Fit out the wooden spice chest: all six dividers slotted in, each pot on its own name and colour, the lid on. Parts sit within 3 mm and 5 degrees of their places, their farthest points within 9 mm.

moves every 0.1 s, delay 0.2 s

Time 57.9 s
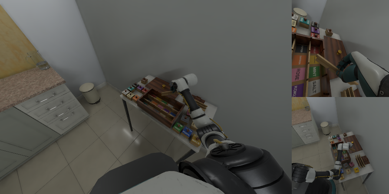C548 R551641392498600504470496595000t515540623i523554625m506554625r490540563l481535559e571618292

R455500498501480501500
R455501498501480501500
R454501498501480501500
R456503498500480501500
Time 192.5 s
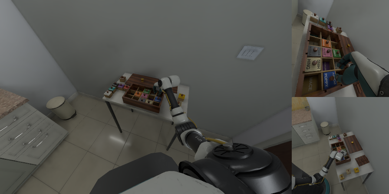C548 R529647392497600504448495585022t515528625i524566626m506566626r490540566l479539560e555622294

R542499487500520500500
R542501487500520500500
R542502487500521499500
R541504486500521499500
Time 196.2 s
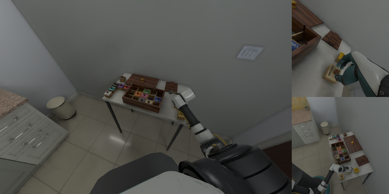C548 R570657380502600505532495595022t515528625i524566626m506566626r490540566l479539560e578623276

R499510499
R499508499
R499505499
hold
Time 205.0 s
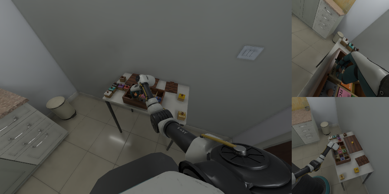C548 R478656390495600503405494531009t514535624i524557625m506560626r490543556l478542551e520609307

R499504499
R499503499t501510497m500493497
R499501499
hold
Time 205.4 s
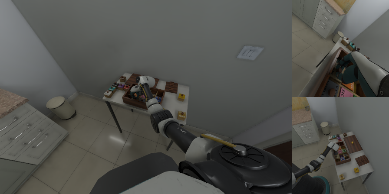C548 R478659390495600503405494531009t514535624i524557625m506560626r490543556l478542551e520609307

hold
R500499499t501506498i499497499m500496498
R500498499t500501500i500499500m500499500
Rt500498500i500502500m500502500
Rt500497500i500503500m500503500
hold
Rt500499500
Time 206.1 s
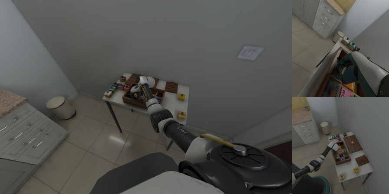C548 R478659390495600503405494531013t514532624i524559625m506561625r490543556l478542551e520609307

hold
R499496498t500498500i500503500m500503500
R499494498
R500488498t500498500i500503500r500499501l500499501
R502481498500501500500i500502500r500499502
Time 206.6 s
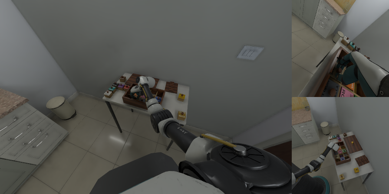C548 R478659390495600503405494531017t514530624i524562625m506564625r490543556l478542551e520609307

R510477497500505499500t501499500i500502500r500498506l501498505
R523477494500512499500r500499505l501499504
R533481491499518499500l501499506
R538486489499520498500r500500502
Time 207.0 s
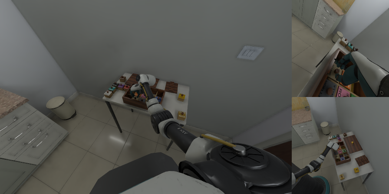C548 R480652390496600503407495535021t515529624i524564625m506566625r490541560l478540554e523612304

R538491489499520498500r500500502l500499504
R538493489499521498500r500500502l500500502
R537495489498521499500r500500502l500500501
R537496488498521498500r500500502
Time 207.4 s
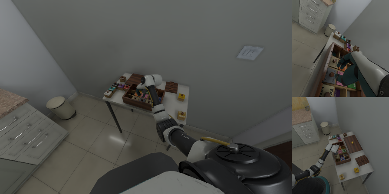C548 R495647386498600503419497559021t515529624i524565625m506566625r490541563l479539559e531621297

R537498488498521498500r500500502
R537498487499521498500
R536498487499520499500
R536498486498520499500
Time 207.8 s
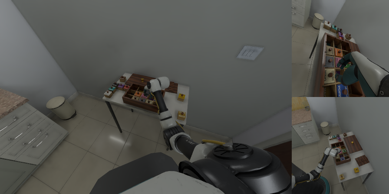C548 R510647382501600500439500580021t515529624i524565625m506566625r490541565l478539559e540626290

R536498485498520499500
R536498484498521499500
R536499484498521499500
R536499484498521500500
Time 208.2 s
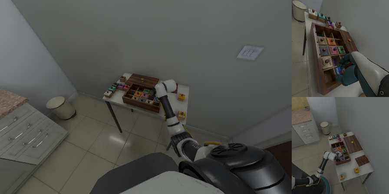C548 R525647377501600498463502593021t515529624i524565625m506566625r490541566l478539559e550629284

R535499484498520500500
R535499483498521500500
R535500482498521500500
R535501482498521500500
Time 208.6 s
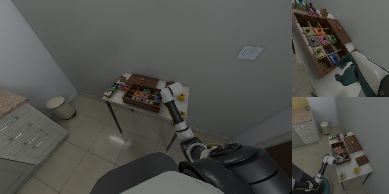C548 R539647371500600495491505599021t515529624i524565625m506566625r490541566l478539559e561629278

R534502481498520500500
R534502481498520500500
R534504481498520500500
R534505480498521500500
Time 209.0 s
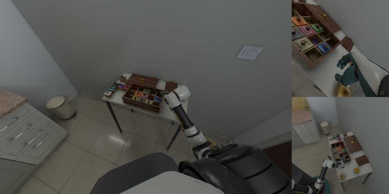C548 R552648364498600493519508598021t515529624i524565625m506566625r490541566l478539559e575626272

R533508480498521501500
R530511481498519501500
R524513484498515501500
R515512489499510500500
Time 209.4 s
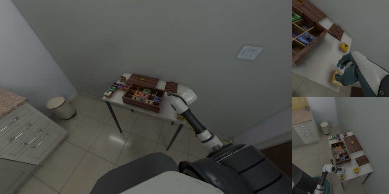C548 R566651356495599491545510589021t515529624i524565625m506566625r490541566l478539559e590619266

R507510495
R502506498500502500500
R500503500
R499500500
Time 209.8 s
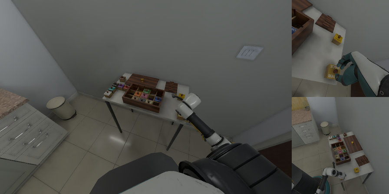C548 R571656353493599490555512583021t515529624i524565625m506566625r490541566l478539559e593617263

hold
hold
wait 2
R498499501
hold
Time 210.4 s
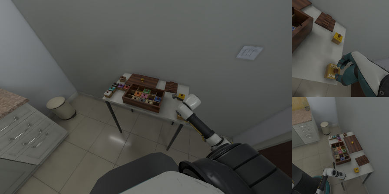C548 R572656353493599490555512582021t515529624i524565625m506566625r490541566l478539559e593617263

R498499501
hold
hold
hold
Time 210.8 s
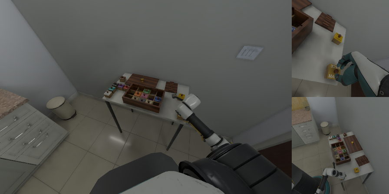C548 R571656353493599490555512582021t515529624i524565625m506566625r490541566l478539559e592618263

R499504500
R498509499499500499500
R498511499
R498509499
R499505500
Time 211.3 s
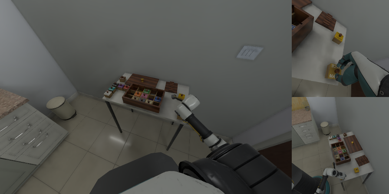C548 R571659353494599490556512582021t515529624i524565625m506566625r490541566l478539559e590620262

hold
hold
R499499500
hold
Rt500504500i500497500m500495500
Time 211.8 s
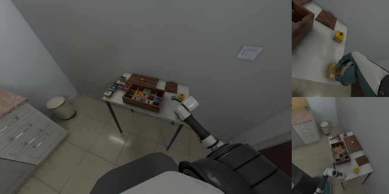C548 R571661353494599490556512582021t515529624i524565625m506566625r490541566l478539559e589621262

R499500500
Rt500504500i500497500m500495500
Rt500504500i500496500m500495500
Rm500495500
Rt500499500i500496500m500500499
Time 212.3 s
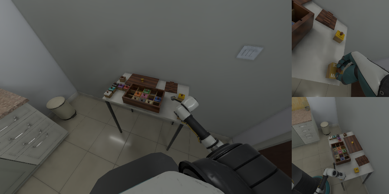C548 R571662353494599490556512582013t515533624i524561625m506560626r490541566l478539559e589621262

Rt500501500i500501500m500499499
Rt500506499i499499500m500497499r500500499
Rt501511497i499498499m500495499r500500497l501500497
Rt500507498i499498499m500496499
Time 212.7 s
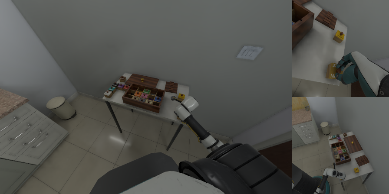C548 R571661353494599490556512582012t515533625i524560625m506559625r490541566l478539559e589621262

Rt500507498i499497499r500500497
Rm500496498r500500497l500500498
R499496500t500507498l500500498
R498493500r500500497l501501498
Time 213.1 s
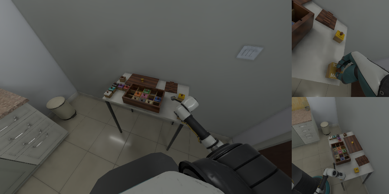C548 R571662353494599490556512582010t515534624i523560625m506558625r490541562l479539556e589621262

R498487500r500500497l501501498
R497479501t500508498i500496499l500501498
R495465502r500501497l500500498
R490452505501500500500t500509497m500495498l500501498
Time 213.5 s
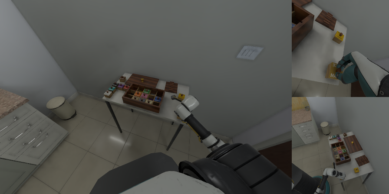C548 R571658353494599490556512582010t515534624i523560625m506558625r490540559l479540553e590619263

R481446509501501500500t500510497i499495499
R472448513501501499500r499501499l500501499
R462458517501502499500i499495498
R456468520502502498500r500501499
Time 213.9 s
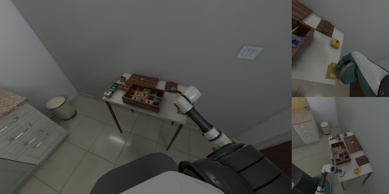C548 R565639356494599491556511582009t515535624i524560626m506558625r490542557l479541551e586620273

R449480522502502498500
R446489524502502498500
R443495525502502498500
R442498526503502497500
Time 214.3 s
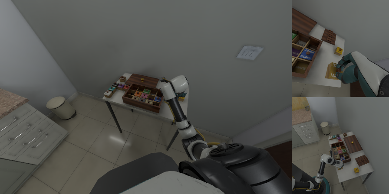C548 R547630364495600494559508581009t515535624i524560625m506558625r490542556l478541551e550628285

R445505525503502497500
R448515523503502498500
R463527516502501499500
R479536508
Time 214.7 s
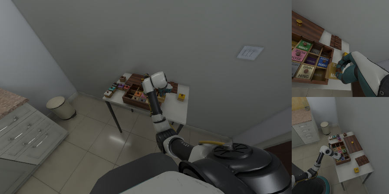C548 R526632375499600497561503579009t515535624i524560625m506558625r490542556l478541551e523624289

R493534502
R499524499501500500500
R500512499
R499505498
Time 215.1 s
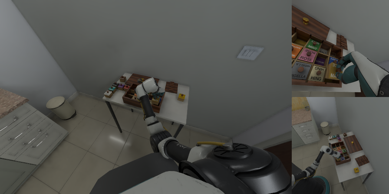C548 R521645377499600498561502579009t515535624i524560625m506558625r490542556l478541551e520625285

R499502498
hold
R500498499
hold
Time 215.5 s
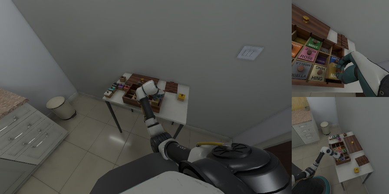C548 R521647377499600498561502579009t515535624i524560625m506558625r490542556l478541551e521626285

hold
hold
hold
R500497498
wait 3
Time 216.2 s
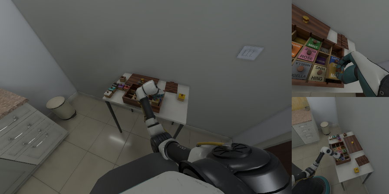C548 R521647377499600498561502579009t515535624i524560625m506558625r490542556l478541551e521626285

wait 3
R500499497
R501500495499500500500
R502501494
R502501494498499500500
R502501494
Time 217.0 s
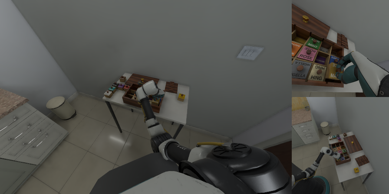C548 R521647376499600497561503579009t515535624i524560625m506558625r490542556l478541551e521626284

R501501494
R501502496499500501500
R500503498
R500503499
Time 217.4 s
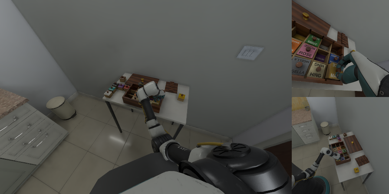C548 R522648374499600496561504579009t515535624i524560625m506558625r490542556l478541551e522627283

R499504499
R499504498
R499504498
R499504499
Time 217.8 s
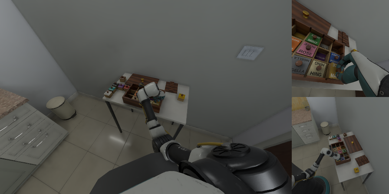C548 R522651374498600495561505579009t515535624i524560625m506558625r490542556l478541551e523628282

R499505499
R500505499
R500505499
R500504499
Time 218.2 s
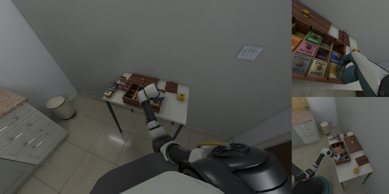C548 R522653374498600495561505579009t515535624i524560625m506558625r490542556l478541551e523628282

R499504498
R499504498
R499505499
R499505499
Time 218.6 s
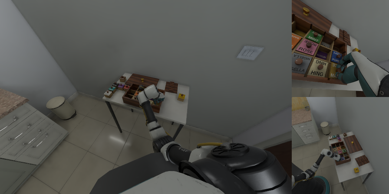C548 R522656374498600495561505579009t515535624i524560625m506558625r490542556l478541551e523628281

R500504499
R500504499
R500503499
hold
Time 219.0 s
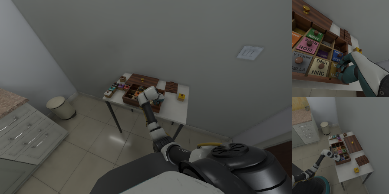C548 R522658374498600495561505579009t515535624i524560625m506558625r490542556l478541551e524629281

hold
R499499498t501507498i499497499m500496499
R499498498t500502500i500499500m500499500
Rt500499500i500501500m500501500
Rt500497500i500503500m500503500
hold
Ri500501500
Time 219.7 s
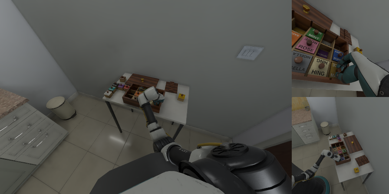C548 R522659374498600495561505579012t515534624i524561625m506560626r490542556l478541551e524629280

Rt500498500i500499500
R499497499
R499495499
R499492499t500497501
R499487499
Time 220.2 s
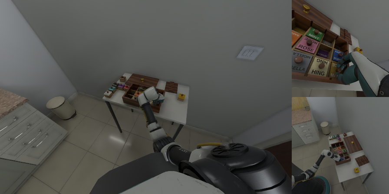C548 R522658374498600495561505579014t515533624i524562625m507562626r490542556l478541551e523629281

R500482499t500499500
R500478499m500501500r500500501l500500501
R500478499r500500503l500500503
R499482499i500501500m500501499r500499504l500499503
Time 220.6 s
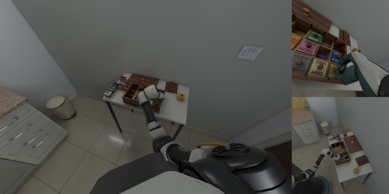C548 R522653374498600495561505579016t515531624i524562625m507562626r490542556l478541551e523628282

R499487499r500498507l501498505
Rr500500504l500499503
Rr499500504l500500503
Rl500500502
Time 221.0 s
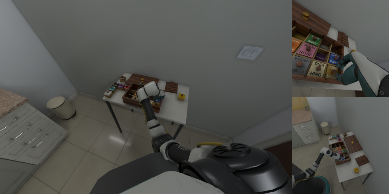C548 R522648374498600495561505579017t515531624i524563625m507563625r490541563l479540556e522627283

Rr500500502
hold
Rr500499501l500500501 B503501502
Rr500499501 B509502506
B515503510
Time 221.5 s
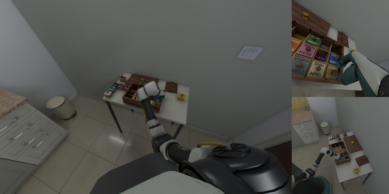C548 R522648375498600495561505579017t515531624i524563625m507563625r490541565l478540558e522627284

Rl501499501 B522503513
B528505517
B533506520
B537507524
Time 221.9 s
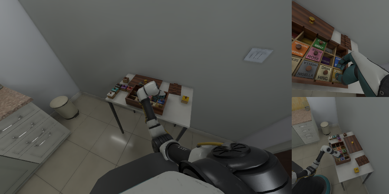C548 R522648375498600495561505579017t515531624i524563625m507563625r490540566l479539560e521627284

B541508526
B544509528
B547509529
B548509530
